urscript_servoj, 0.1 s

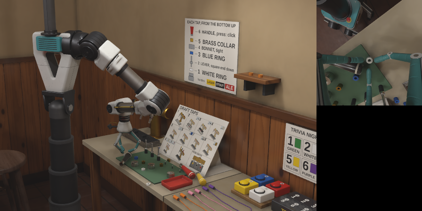R joints 23 46 -75 117 34 -79 76, 340 -169 9, 0 0 -100, 100 -10 0, 31, tips 0 -23 168, 19 11 167, -19 11 167. Torso joints 528. Base. Camera -1595 -1310 882, 87 42 -25, 43 -90 0
servoj([0.4074, 0.8101, -1.3104, 2.0397, 0.5976, -1.3768, 1.3220])
rq_move(209)
set_thumb([0.000, -0.023, 0.168])
set_index([0.019, 0.011, 0.167])
set_middle([-0.019, 0.011, 0.167])
set_torso([0.528])
set_base([0.000, 0.000, 0.0000])

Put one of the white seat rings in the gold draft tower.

servoj([0.3934, 0.7890, -1.3172, 1.9838, 0.5817, -1.3397, 1.3075])
set_index([0.018, 0.011, 0.167])
set_base([0.000, 0.000, 0.0001])
